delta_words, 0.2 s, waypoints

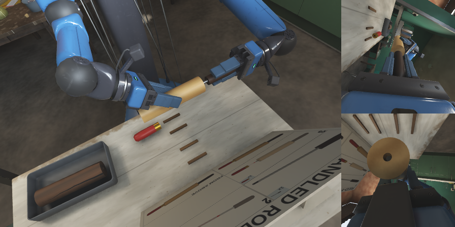R -57 401 317, 74 64 19, -44 25 86, 45. L 63 406 378, -89 1 -46, 8 -98 -18, 26. Base. Camera 541, -12 83 55, 99 14 0

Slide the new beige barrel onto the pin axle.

R right 7 up 1 away 4 tipaway 0 open 23 L left 9 up 1 near 4 tipaway 0 close 26 B500500500
